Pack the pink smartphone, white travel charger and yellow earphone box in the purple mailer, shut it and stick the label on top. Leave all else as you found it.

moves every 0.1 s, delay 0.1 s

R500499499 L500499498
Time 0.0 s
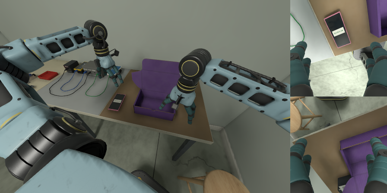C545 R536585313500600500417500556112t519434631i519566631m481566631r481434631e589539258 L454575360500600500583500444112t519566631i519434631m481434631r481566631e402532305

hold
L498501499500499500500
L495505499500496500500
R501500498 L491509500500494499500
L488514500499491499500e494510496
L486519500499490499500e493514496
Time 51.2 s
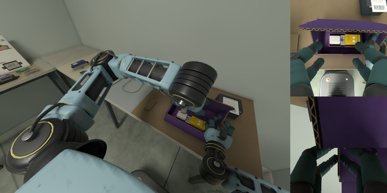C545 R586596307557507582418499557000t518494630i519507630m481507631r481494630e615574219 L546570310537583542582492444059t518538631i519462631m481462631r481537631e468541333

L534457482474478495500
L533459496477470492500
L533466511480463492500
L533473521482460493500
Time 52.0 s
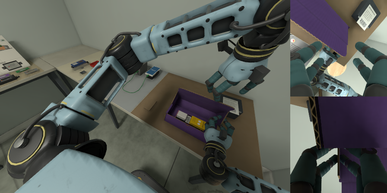C545 R586596307557507582418499557000t518494630i519507630m481507631r481494630e615574219 L569550310528594517593469518060t518538631i519462631m481462631r481538631e487528323

L525507533491459501500
L520511529493462502500
L513516521495468503500
L507519511495473504500
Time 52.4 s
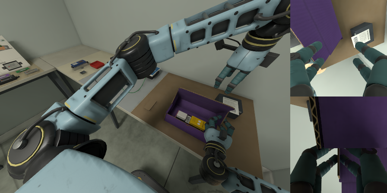C545 R586596307557507582418499557000t518494630i519507630m481507631r481494630e615574219 L577551321518597516574476562060t518538631i519462631m481462631r481538631e497527315

L497523497495482504500
L489525486495490504500
L484525480495497504500
L483524479494499505500e490507512
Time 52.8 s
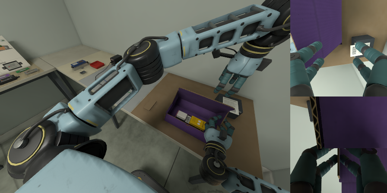C545 R586596307557507582418499557000t518494630i519507630m481507631r481494630e615574219 L578558322510599513557484580060t518538631i519462631m481462631r481538631e500530313

L485524481492500506500
L488525484490500507500
L492528489490500507500
Rt500514493r500518491 L494532493492500506500i500498500m500497500
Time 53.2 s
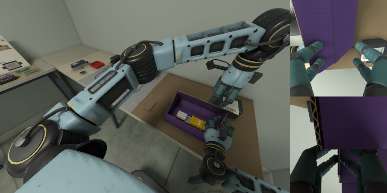C545 R586596307557507582418499557000t519494630i519507630m481507630r481494630e615574219 L573566316504600505557494582058t518538631i519464631m481464631r481538631e498532317

L497533497495501504500
L499532501i500498501m500497501
L501525503i500498501m500497501
L501518504500500500500
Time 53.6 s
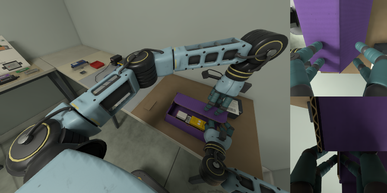C545 R586597307557506582418499557000t519493631i519507630m481507630r481494630e615575219 L572576314498600497558504582059t518538631i519462631m481463631r481538631e498538318

Lm500498500
L500506501
hold
hold
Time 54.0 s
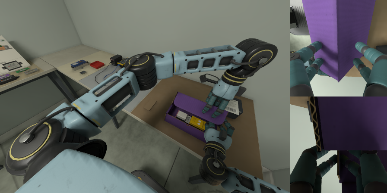C545 R586596307557506582418499557000t519494631i519507630m481507630r481494630e615574219 L572580315497600496557505582060t518538631i519461631m481460631r481538631e499540318

Lm500501500
hold
R499499499t500508497i500489495m500487494r500509496
R499499498t501500500i500501500m500500499r500500499 Lm500502500
R498499497t500498500i500502500m500502500r500498500
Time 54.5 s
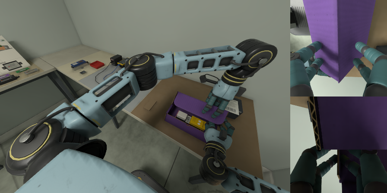C545 R586596307557507582418499557000t519493631i519507631m481508630r481494630e615574219 L572580315497600496557505582061t518538631i519461631m481460631r481538631e499540318

R496499495t500496500i500504500m500504500r500496500 Li500501500m500502500
R491499488t499492499i500508500m500508500r500491500
R484500478t500491499i500508500m500508500r500491500e499503499 Lm500503500
R481500469t500494500m500505500e499505497 Li500502500
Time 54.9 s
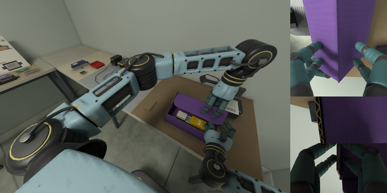C545 R585596305557507582418499557009t518487631i519513631m481514631r481488630e615575219 L572580315497600497558504582061t518538631i519461631m481460631r481538631e499540318

R481500463e500505494
R491500463 Lm500504500
R508499466500500501500 Li500503500
R527499479501500504500
